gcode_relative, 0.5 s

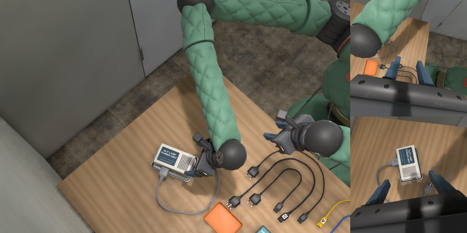R 781 -153 151, 26 -47 -84, -86 -51 1, 96. L 596 -30 366, 5 -56 -83, -100 -9 1, 40. Camera 1048 175 1506, -21 -33 -92, -80 60 -3

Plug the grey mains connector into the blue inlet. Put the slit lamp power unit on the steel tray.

T1 G91 G1 X-0.7 Y-0.4 Z0.3
T2 G91 G1 X0.6 Y-0.3 Z-0.3
